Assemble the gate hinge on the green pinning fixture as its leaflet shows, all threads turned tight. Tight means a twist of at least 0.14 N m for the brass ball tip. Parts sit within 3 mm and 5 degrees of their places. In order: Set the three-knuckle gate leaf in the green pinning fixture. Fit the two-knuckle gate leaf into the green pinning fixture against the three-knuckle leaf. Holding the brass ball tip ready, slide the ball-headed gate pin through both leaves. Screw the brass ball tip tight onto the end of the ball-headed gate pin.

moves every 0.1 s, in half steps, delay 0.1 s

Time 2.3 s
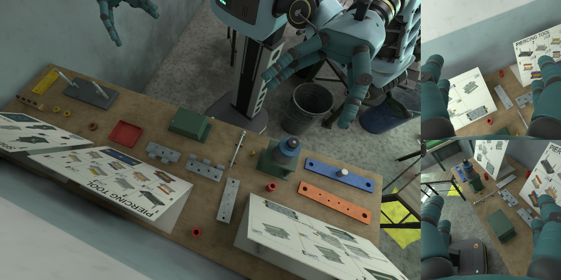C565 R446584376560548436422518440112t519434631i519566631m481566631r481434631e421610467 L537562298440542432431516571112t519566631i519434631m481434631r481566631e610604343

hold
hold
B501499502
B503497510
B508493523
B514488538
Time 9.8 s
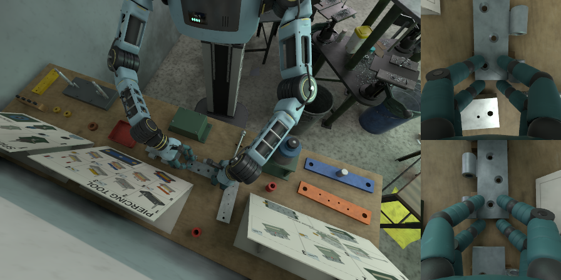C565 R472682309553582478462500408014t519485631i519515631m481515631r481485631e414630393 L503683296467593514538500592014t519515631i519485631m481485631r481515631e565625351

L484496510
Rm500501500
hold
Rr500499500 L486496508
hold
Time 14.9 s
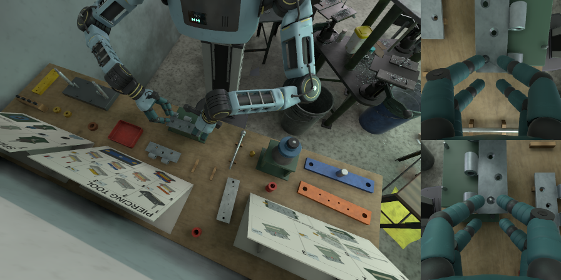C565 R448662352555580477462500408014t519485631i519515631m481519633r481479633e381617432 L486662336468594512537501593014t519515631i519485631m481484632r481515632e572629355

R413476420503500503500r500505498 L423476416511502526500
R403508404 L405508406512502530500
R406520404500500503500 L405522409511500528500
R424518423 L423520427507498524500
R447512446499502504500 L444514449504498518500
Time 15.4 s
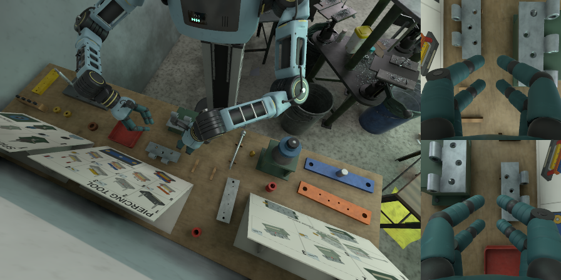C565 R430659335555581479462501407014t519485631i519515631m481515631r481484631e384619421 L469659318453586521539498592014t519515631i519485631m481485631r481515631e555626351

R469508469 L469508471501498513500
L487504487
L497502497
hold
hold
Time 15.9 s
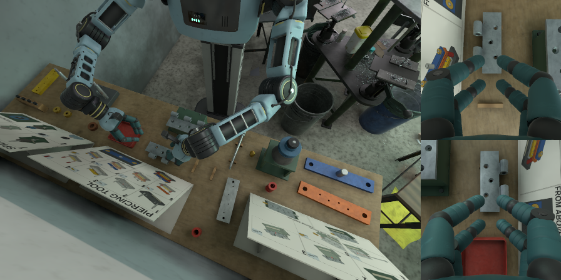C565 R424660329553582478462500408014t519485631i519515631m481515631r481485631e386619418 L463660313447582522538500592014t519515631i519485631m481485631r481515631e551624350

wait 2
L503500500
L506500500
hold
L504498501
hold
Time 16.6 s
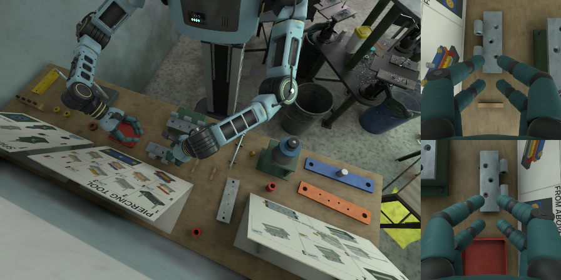C565 R424660329553582478462500408014t519485631i519515631m481515631r481485631e386619418 L464660313447582522538500593014t519515631i519485631m481485631r481515631e551625350

hold
R506514500 L500514503
R507534499 L497534503
R511558497 L494558506
R514572497 L493572507
R511576497 L494578506
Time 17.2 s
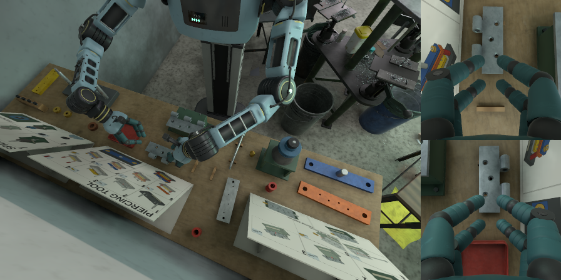C565 R425668328553582478462500408014t519485631i519515631m481515631r481485631e388622417 L462668313447582522538500593014t519515631i519485631m481485631r481515631e550626352

R508574500 L497574506e479518518
R506560500 L499562504
R504548501 L499546504
R506528500 L499528504
R508512500 L496512504
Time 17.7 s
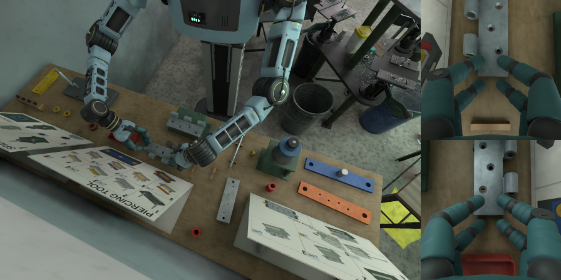C565 R426681328553582478462500408014t519485631i519515631m481515631r481485631e391626416 L461681314447582522538500593014t519515631i519485631m481485631r481515631e546629354

R514502497 L491502506
R516498496 L490500507
R517498494 L489498508
R517496494 L487496507
L489496508
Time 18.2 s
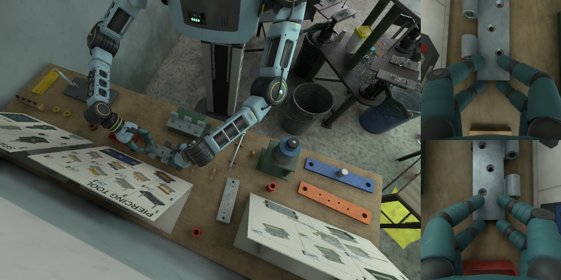C565 R428682327553582478461500408014t519485631i519515631m481515631r481485631e392627415 L460682314448582522538500593014t519515631i519485631m481485630r481515630e545629355

Lm500499501r500501501
R516496499
hold
hold
R514480497 L489478508
R516462499r500498502 L489458508m500499501
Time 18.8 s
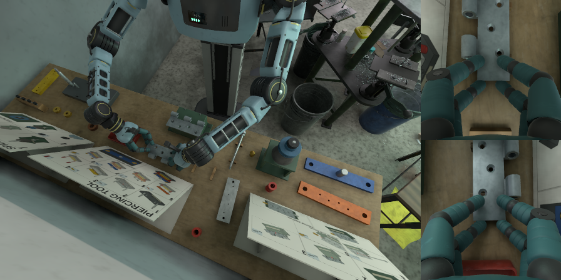C565 R428682327552583478461500408014t519485631i519515631m481515631r481486630e392626415 L460682314448583521538500593014t519515631i519485631m481485631r481515631e545629355

R516432499m500499501e486480494 L490430510
R520414503e482474496 L494412514r500502501
R530400516 L504398527m500498501
R544398533m500499500r500497501 L517398543
R562414557 L538414567
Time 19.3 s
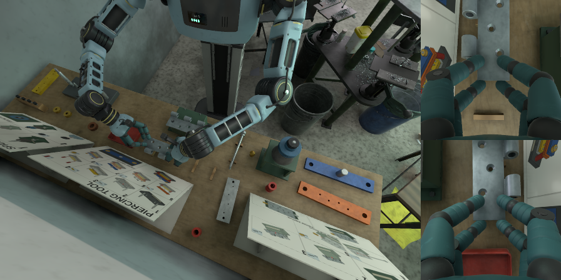C565 R430665330552583478461500408014t519485631i519515631m481515632r481486631e387621417 L462665316448583521537500593014t519515631i519485631m481485631r481515631e551627352

R579436577 L553436588r500502501e575526519
R591464593 L567462602r500502502e586536533
R598482600r500497502 L571480610e590536543
R599492604 L574492612e593530549
R599496604r500496502 L574498612m500498501e591522550
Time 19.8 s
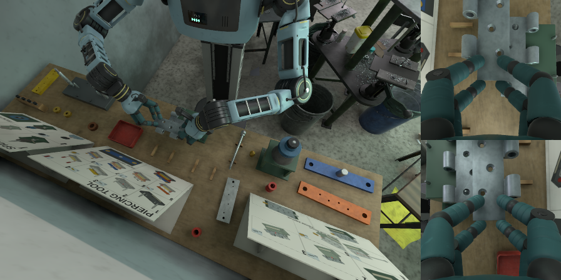C565 R445657348551583477461499408014t519485631i519515631m481515631r481486631e382616428 L477657335448583520537501593014t519515631i519485631m481485631r481514631e571633358

R592500597 L567502605e584516552
R583506584 L556506594r500503501
R563516559 L536516568r500504501
R544522536 L518522544
R528518514r500495502 L501520524
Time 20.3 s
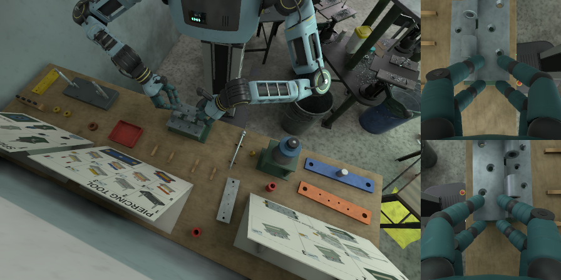C565 R458659364551583478461499408014t519485631i519515631m481515631r481486631e380615435 L490659351448583520537501593014t519515631i519485631m481486631r481515631e586635368

R518510504 Lm500497502
Lr500503502
hold
hold
R514504500 L490502510
R514510500497500494500r500495502 L489508511500502503500m500495501
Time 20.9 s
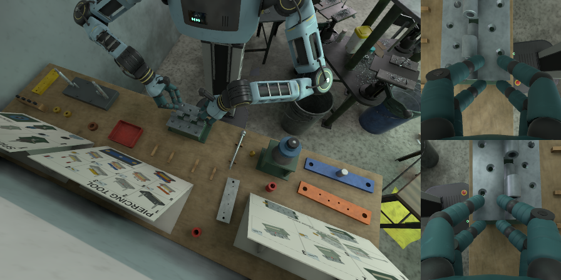C565 R458661365552583478461500408014t519485631i519515631m481515631r481485631e381616435 L490661352448583521538500593014t519515631i519485631m481486631r481515631e587635368

R514514500 L489512511
R514514500m500501500 L487514510r500503501
R514514500 L489514508
R516516499r500495501 L489516508
R516516499 L489516508
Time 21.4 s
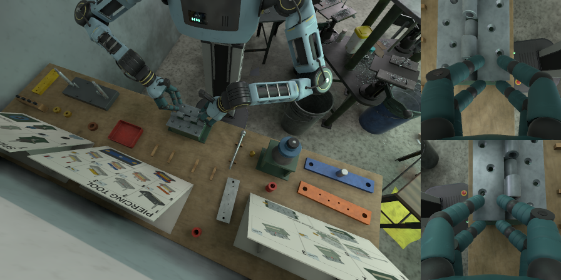C565 R458664365552582478461500408014t519485631i519515631m481514631r481485631e381616436 L490664352449583521539500592014t519515631i519485631m481486631r481515631e587635369

R516516499 L489518508m500495502
R516516499 L489518508
R513514499m500502501r500495502 L489516508
R513510499
L490504510m500495502
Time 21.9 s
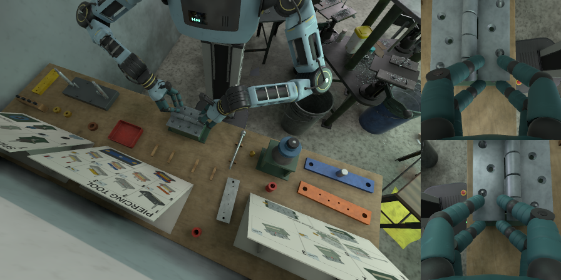C565 R458668365552582478461500408014t519485631i519515631m481514630r481485630e381617437 L490667352449583521539500592014t519515631i519485631m481485631r481515631e587636370

hold
Lm500495502
Rr500495503
Rm500503502 Lr500505501
R508500500t500491500i500509500m500513502r500484502 L494500506t500504500i500496500m500490501r500510501
R500500503m500515502r500482502 L503500503r500511501
R490492507m500516501r500481501 L513490499m500489501r500511501
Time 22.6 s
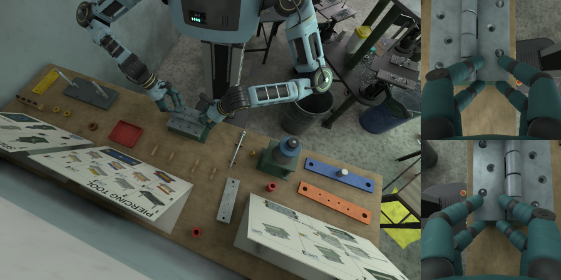C565 R458668365553582478461500408023t519479631i519518631m481519631r481478632e381617437 L490667352448583521539500592018t519517631i519484631m481482631r481518631e588636370

R480474511i500507500m500514500r500486500 L523474495m500491501r500509501
R482448507496494501500i500507501m500505500r500496500 L530446485504494499500m500497501r500503501
R499420499487480504500i500503500m500497500r500506499 L534414475507482493500m500504499r500497500
R531416480470456510500i500501500m500494500r500509499 L537402458513456485500m500506499r500494499e505472470
R567434460452428517500i500499500r500508499 L544412437523424475500m500506499e500472469
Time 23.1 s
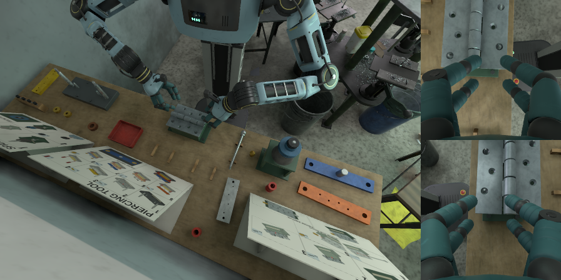C565 R457657365554581477471493405033t519476631i519525631m481528632r481471632e379612437 L496655348449584519529496596022t519519631i519481631m481477632r481523632e591631367

R595458443436408523500 L552430418529398469500e496474470
R611472433428396526500 L556440409530384471500e496472470
R617480433425394526500m500499500 L557444410527378473500r500499500e496474473
R617486433422394526500r500501500 L559444417524374479500e497476477
R617492433422394526500 L563446427521372485500
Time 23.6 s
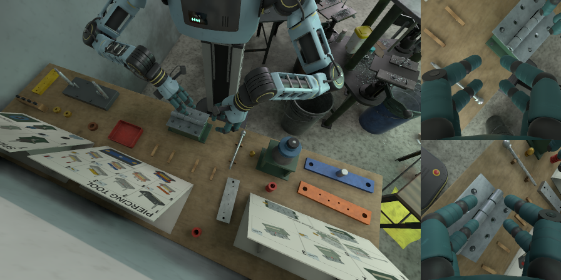C565 R479650352556580477543449426032t519476631i519524631m481525631r481475631e392625412 L507642329459591499450478583022t519519631i519481631m481481631r481519631e591626362

R615498435421394528500 L567448437518370490500e519462485
R615506435421396528500 L571452447516370496500e535452490
R615514435419396526500 L575452457511370500500e544444496
R614522433419398526500 L579454467507372507500e544454507
R614530433418398528500 L582454475503372511500e551450515
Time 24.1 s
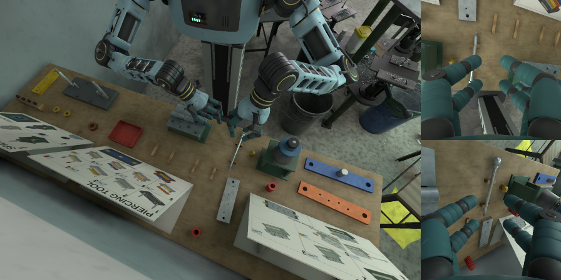C565 R504652337559578477581443512032t519476631i519524631m481525631r481476631e409624391 L523632317473594477404474505022t519519631i519481631m481481631r481519631e598616361

R614536433418398528500 L585458484500372517500e552456525
R614540433418398528500 L585458489496372521500
R607544437423406525500 L582462495494380525500
R594552444432420522500 L576466498490392527500
R573554457449444517500 L562472501490412524500
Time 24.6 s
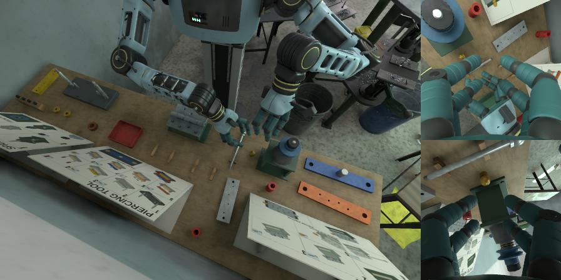C565 R528661323560576477550486585032t519476631i519524631m481525631r481476631e431620378 L541624314489590457441459430022t519519631i519481631m481481631r481519631e609609367

R546552472469468508500 L547478502491434520500
R523540486 L528486503496458513500
R507524496494498500500 L513492502497478506500
hold
hold
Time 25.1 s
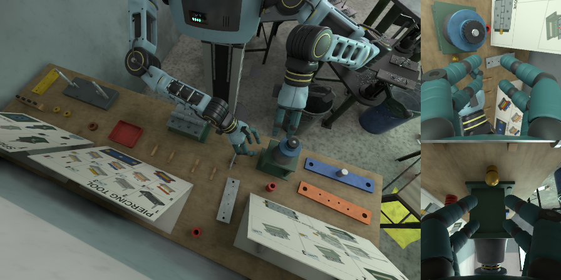C565 R534668319561575475538500593032t519476631i519524631m481525631r481476631e439620378 L548621313495587451470452418022t519519631i519481631m481481631r481519631e612606371

L500498503500500500500
hold
hold
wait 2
R497498503 L496498504
R494498503 L493498504
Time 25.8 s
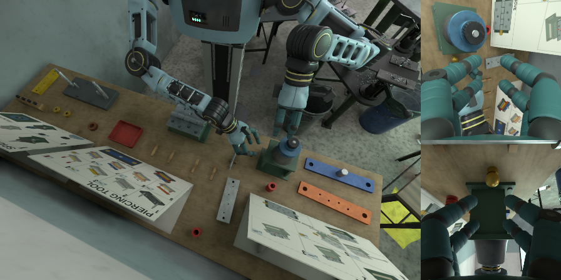C565 R534668319561575475538500593032t519476631i519524631m481525631r481476631e439620378 L548621313495587451470452418022t519519631i519481631m481481631r481519631e612606371

hold
hold
hold
hold
R506510503
R511524500
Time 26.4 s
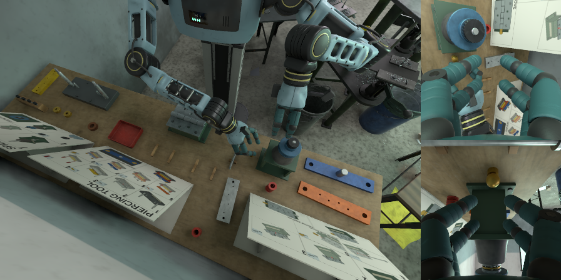C565 R534668319561575475538500592032t519476631i519524631m481525631r481476631e439621378 L548621314495587451470452418022t519519631i519481631m481481631r481519631e612606371

R517538500
R520546497
R517546497
R516544496
R511538497
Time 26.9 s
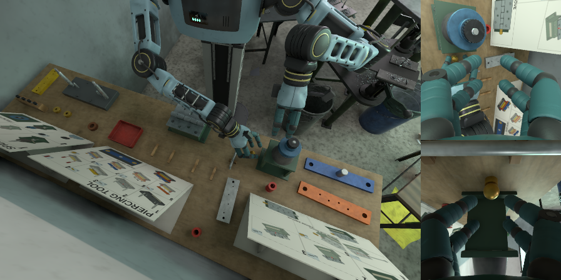C565 R538677318561575475538500593032t519476631i519524631m481525631r481476631e445623379 L548621314495587451470452418022t519519631i519481631m481481631r481519631e612606370

R510532499
R506520500
hold
hold
hold
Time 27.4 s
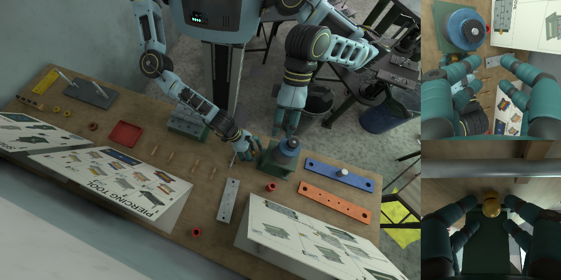C565 R539682318561575475538500593032t519476631i519524631m481525631r481476631e449624380 L548621314495587451470452418022t519519631i519481631m481481631r481519631e612606370

R500498503t500505500i500495500m500494500r500505500
hold
R501498501t500506500i500495500m500494500r500505500
Rt500506500i500495500m500494500r500505500
Rt500505500i500495500m500494500r500505500
Rt500506500i500495500m500494500r500505500
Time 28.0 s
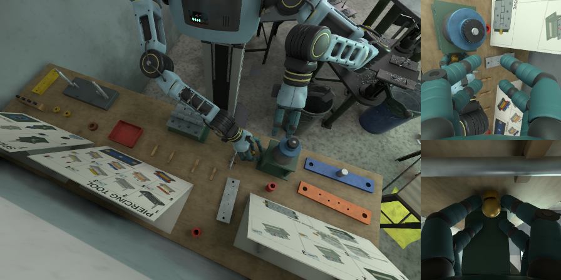C565 R540682317561575475538500593019t519483631i519518631m481517631r481482631e449624380 L548621314495587451470452418022t519519631i519481631m481481631r481519631e612606370

Rt500506500i500494500m500494500r500505500
Rt500500499i500499500r500505500
Rt500503499i500496499m500497499r500502500
Rt500506497i500490496m500493497r500506497
Rt500511496i500485494m500488494r500511495
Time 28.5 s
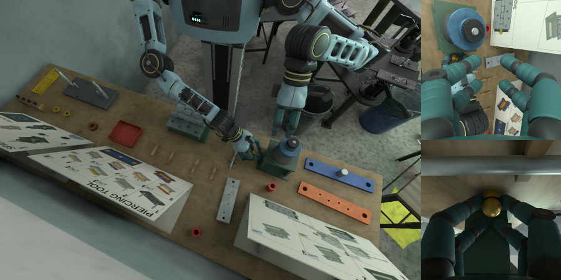C565 R540682317561575475538500593016t519485631i519517632m481511631r481488631e449624380 L548621314495587451470452418022t519519631i519481631m481481631r481519631e612606370

Rt500511496i500483493m500488494r500512494
Rt500509497i500486495m500493497r500507497
Rt500505498i500490496m500499499r500501499
R496490504t500504499i500492497m500501500r500499500
R494476506
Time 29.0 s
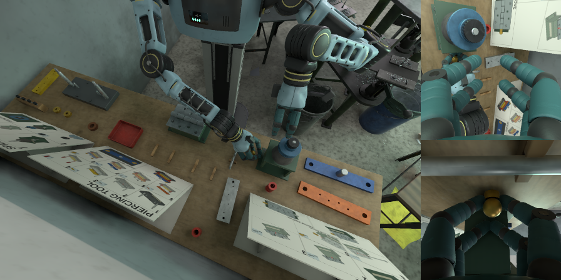C565 R540682317561575475538500592013t519487631i519516631m481506629r481492629e449624380 L548621314495587451470452418022t519519631i519481631m481481631r481519631e612606370

R489456508
R482438510e462480484
R470422515501502499500i500491497m500499500r500501500e444474483
R456406521506506497500t500507498i500489496m500497499r500503499
R433406532518524490500t500508497i500488495m500496498r500504498
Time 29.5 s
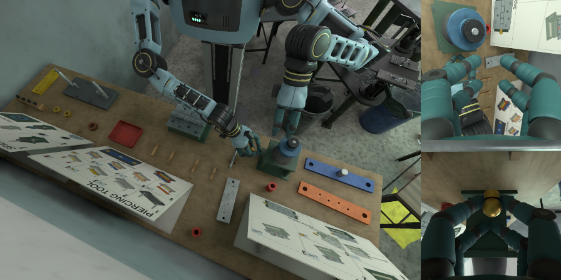C565 R536671319561575475539500592014t519486631i519516631m481506629r481491629e439620378 L548621314495587451470452418022t519519631i519481631m481481631r481519631e612607370

R405420546536548482500i500486495m500495498r500506498
R382442557553572471500t500509496i500485494m500494497r500507497 L494500506503494503500
R368460565565588464500t500510496i500483493m500492497r500508497 L486502511508482509500e493500487
R361470567572596460500r500507497 L474508520517462517500e482496473
R359476568575598457500 L464516527525440526500e479486464
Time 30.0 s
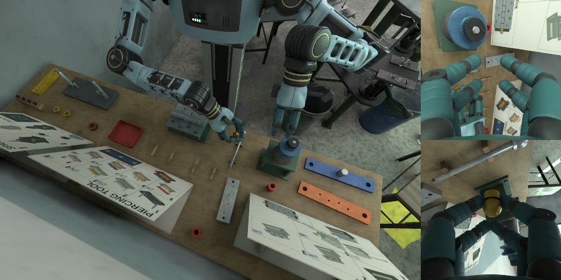C565 R515657329562573471570466562013t519487631i519516631m481505628r481493628e413624388 L546621314495588453476453415022t519519631i519481631m481481631r481519631e610606369

R358478569577598455500 L453530532532420530500e469482454
R358480569577598453500 L445548538538404533500e465482453
R359480571578598451500 L437572542541394530500e461490454
R359482571577596450500 L437598542541388527500e459514464
R361482569578596448500 L439620540539390520500e454540473
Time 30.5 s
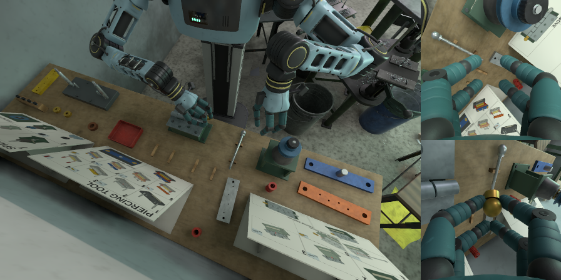C565 R485652343563570465566429477013t519487631i519516631m481505629r481493629e391625414 L536631322498597474541477412022t519519631i519481631m481481631r481519631e603604360

R361486569578594446500 L445636538537398514500
R361492569577594444500 L454638534531412509500
R361500569578592443500 L463630528524430504500
R372522564573586445500 L476610521516452502500
R388554554564574451500 L487584513507474501500
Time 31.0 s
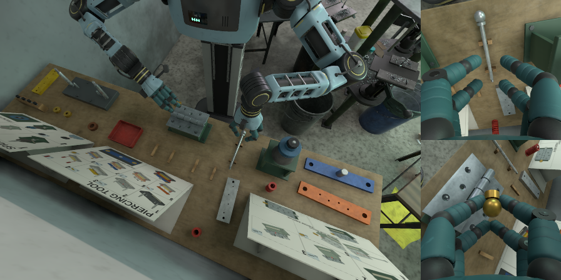C565 R455650357564565459499448415013t519487631i519516631m481505629r481493629e376601444 L525659329500600498589499455022t519519631i519481631m481481631r481519631e595617358

R416584537548558464500 L497554506
R450596521531538478500
R482590510517520489500 L500510500
R500572503 L501502501500500500500
R506550503 L501500501
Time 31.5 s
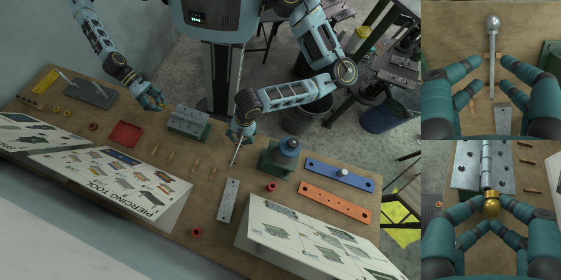C565 R442667363564563456461477411013t519487631i519516631m481505629r481493629e376599448 L524668330500600500592500462022t519519631i519481631m481481631r481519631e594619360

hold
hold
hold
hold
hold
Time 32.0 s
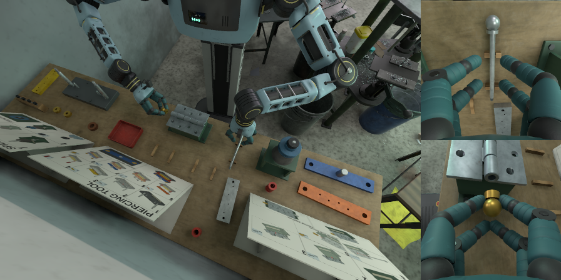C565 R443672363563564456461478411013t519487631i519516631m481505629r481493629e377602448 L524668330500600500592500462022t519519631i519481631m481481631r481519631e594619360

hold
R503498500 L503498500
hold
hold
L504500501
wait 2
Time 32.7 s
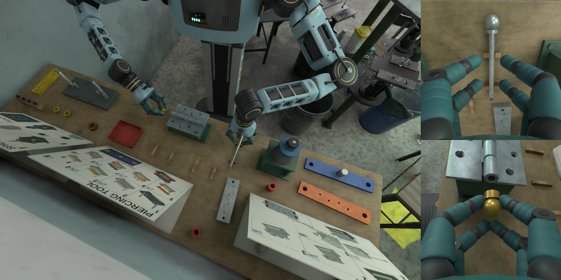C565 R443672363563564456461478411013t519487631i519516631m481505629r481493629e377602448 L524668330500600500592500462022t519519631i519481631m481481631r481519631e595619360

hold
L500520503
L500540503
L501558504
L503562503
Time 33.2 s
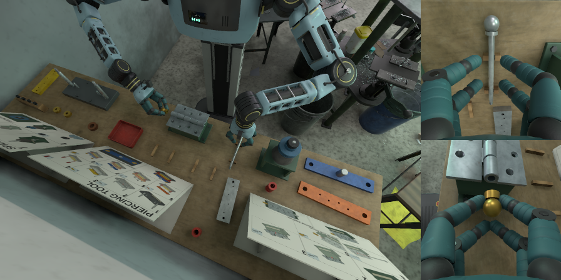C565 R443672363563564456461478411013t519487631i519516631m481505629r481493629e377602448 L524674330500600500592500462022t519519631i519481631m481481631r481519631e594621361

L501558501
L501550501
L501532501
hold
hold
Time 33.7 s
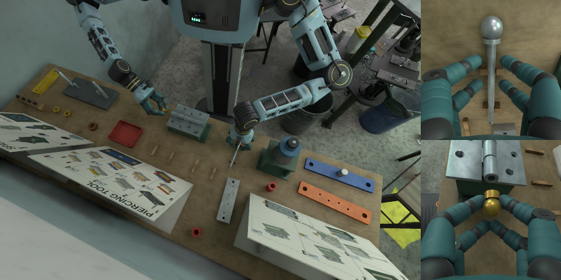C565 R443672363563564456461478411013t519487631i519516631m481505629r481493629e377602448 L524683330500600500592500462022t519519631i519481631m481481631r481519631e594623362

L501500501
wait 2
Lt500496500i500504500m500505500r500496500
hold
Lt500496500i500504500m500505500r500496500
Lt500496500i500504500m500505500r500496500
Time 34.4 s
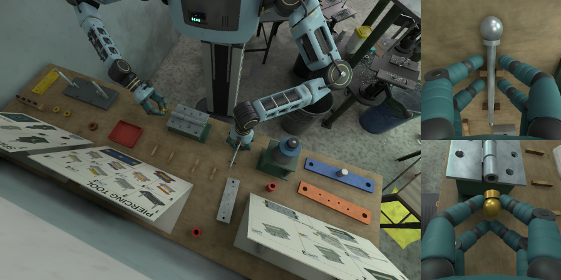C565 R443672363563564456461478411013t519487631i519516631m481505629r481493629e377602448 L524683330500600500592500462015t519515631i519484631m481485631r481516631e594623362

Lt500496500i500504500m500505500r500496500
Lt500496500i500504500m500505500r500496500
Lt500496500i500504500m500505500r500496500
Lt500501500i500504500m500501500r500501500
Lt500499499i500502499m500503498r500498499
